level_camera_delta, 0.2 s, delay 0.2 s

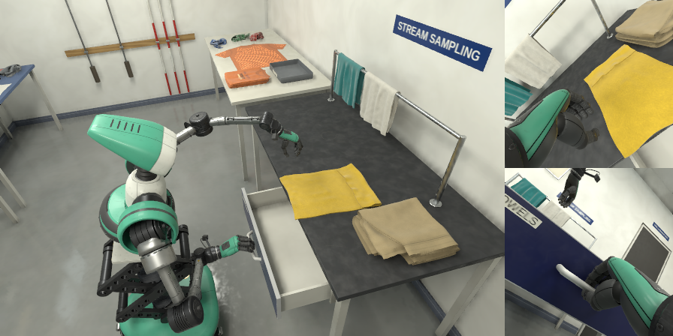R -92 1139 875, 80 57 20, 55 -82 15, 7, tips 15 39 123, 18 61 125, 4 61 125, -13 62 121, -28 57 110. L 128 877 1198, 5 100 1, -99 5 -12, 29, tips 15 -25 124, 21 -69 125, 4 -69 125, -12 -69 122, -27 -71 109. Base. Camera 1830, -4 62 78, 100 7 0

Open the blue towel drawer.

R499499498501500500493t505535480i502477490m501489495r501495498l500500500 L499499499500500500499t500500500i500500500m500500500r500501500l500500500 B476500501
